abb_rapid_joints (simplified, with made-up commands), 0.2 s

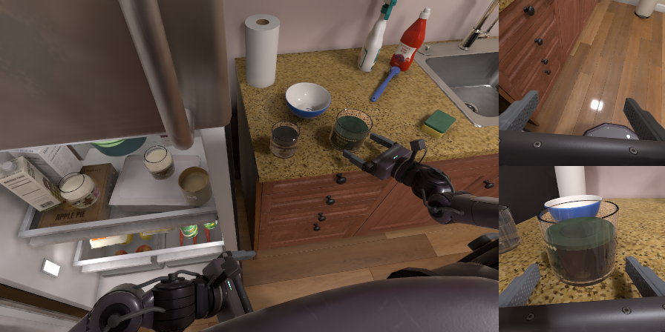R joints -5 74 -49 72 41 26 82, 501 -517 219, 94 26 -21, 26 -97 0, 110. L joints 9 38 -61 123 -37 -30 29, 244 -96 219, 6 -76 -64, -100 -7 -1, 110. Torso joints 837. Camera 123 -28 819, 56 -20 -80, -34 -94 0
T_ROB_R: MoveAbsJ [-4.8,73.8,-48.8,72.4,41.2,25.7,82.1], v10, fine, tool0;
T_ROB_R: g_MoveTo 110.0;
T_ROB_L: MoveAbsJ [9.4,37.9,-61.3,123.2,-36.7,-30.1,28.9], v10, fine, tool0;
T_ROB_L: g_MoveTo 110.0;
Set_torso [836.9];

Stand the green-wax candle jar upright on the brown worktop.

T_ROB_R: MoveAbsJ [-11.1,78.5,-48.4,75.7,47.8,24.2,85.9], v200, fine, tool0;
T_ROB_L: MoveAbsJ [9.4,37.9,-61.3,123.2,-36.8,-30.1,28.9], v10, fine, tool0;
